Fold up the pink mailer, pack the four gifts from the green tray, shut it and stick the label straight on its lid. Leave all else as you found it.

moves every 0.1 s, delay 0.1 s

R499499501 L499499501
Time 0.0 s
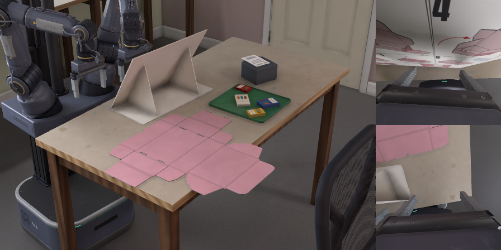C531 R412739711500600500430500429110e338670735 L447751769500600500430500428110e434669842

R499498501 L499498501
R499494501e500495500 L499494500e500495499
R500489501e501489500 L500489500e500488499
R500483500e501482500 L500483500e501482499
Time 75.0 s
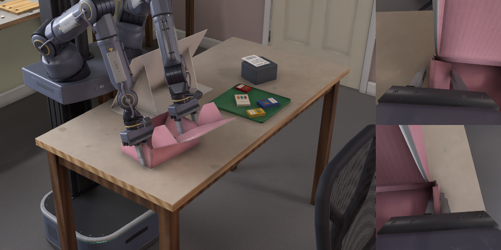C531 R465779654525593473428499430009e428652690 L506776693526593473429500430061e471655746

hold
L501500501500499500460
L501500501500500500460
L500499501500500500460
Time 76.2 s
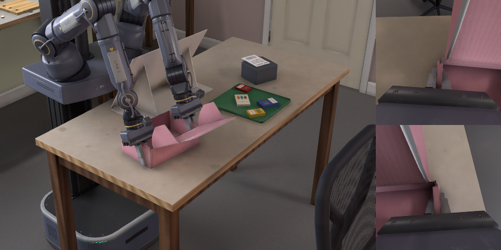C531 R466779654526593473429499430009e429653691 L507775693528592472429500430009e471655746

L496502498500500500508
L496505498
L496509498
R501504500 L496513498
L496514498500500501508
L496514498
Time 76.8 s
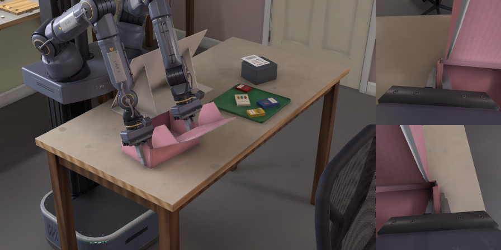C531 R466779654526593473429499430009e429653691 L507777693528592472429500430010e471657745

L496511498
L496509498499499500500
hold
hold
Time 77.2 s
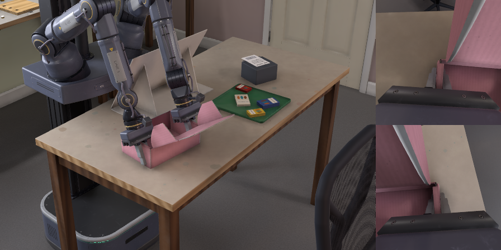C531 R466779654526593473429499430009e428653691 L507779693527592473429500430010e472658745

R501504500499500499531 L496508498499500499504
hold
hold
hold
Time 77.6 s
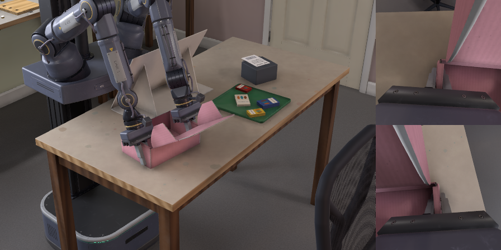C531 R466779654526593473429500430033e428653691 L507779693527592473429500430010e472658745

hold
hold
R501503500
R501494500
R500483501
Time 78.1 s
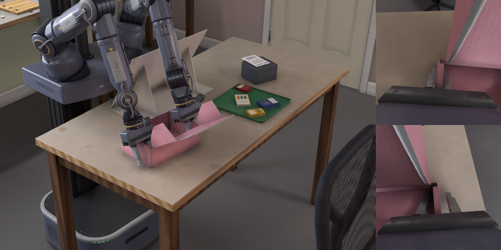C531 R466779654526593473429500430040e428652690 L507779693527592473429501430009e471658745

R494466506
R489453512499499500500
R489446516499495501500
R493447515499490503540e445467496
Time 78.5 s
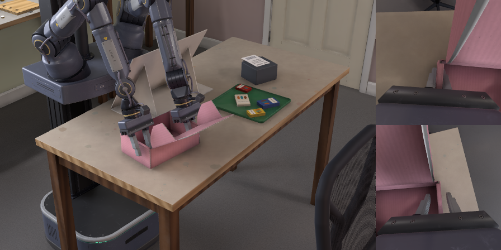C531 R463764657527592472429499429040e415638694 L507779693527593473429501430009e472658745

R504449512497480506540e444480486
R516450510496469509540e454491483
R528455507496464510540
R537460504496463511540
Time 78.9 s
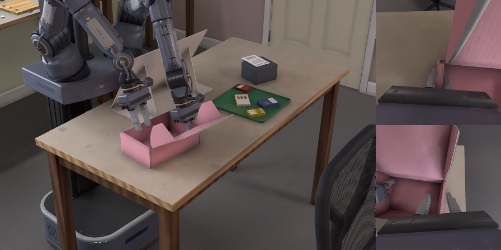C531 R467743662526594477457490410048e397633689 L507779693527593473429501430009e472658745

R543467498496463511540
R546472493496463511540
R546480483495463510500
R544488476495463510500
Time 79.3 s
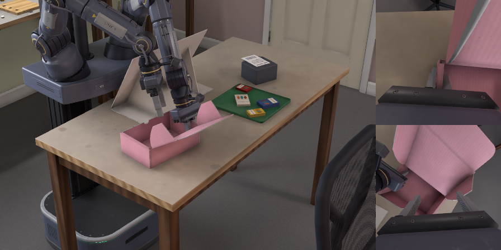C531 R485730660521596484509482402106e404641683 L507779693527592473429500430009e471658745

R542495470495464510500
R541499468495465510500
R534501470496472507500
R529501473497480505500
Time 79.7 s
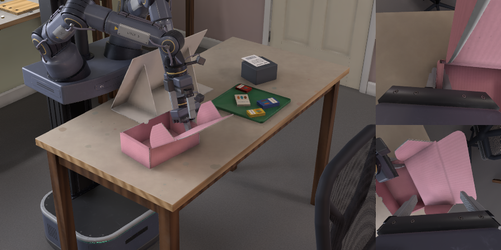C531 R501728647514598488557482420110e422659680 L507779693527592473429500430009e471658744

R521500481497488502500
R512500490
hold
hold
